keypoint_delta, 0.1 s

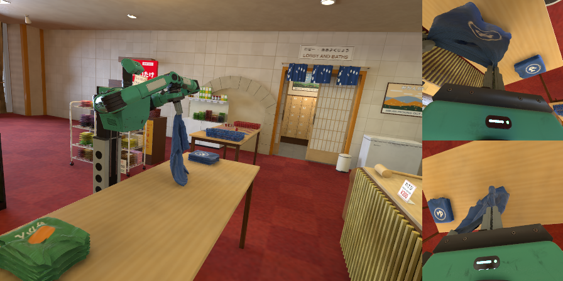R -185 138 1420, 30 95 1, -35 12 -93, 3. L -189 139 1557, 31 95 1, -29 9 95, 3. Base. Camera 593, 2 20 98, 100 -10 0

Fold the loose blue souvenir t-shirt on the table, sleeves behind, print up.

R469481491506497504512496512 L457481491510496503510496513 B500500500
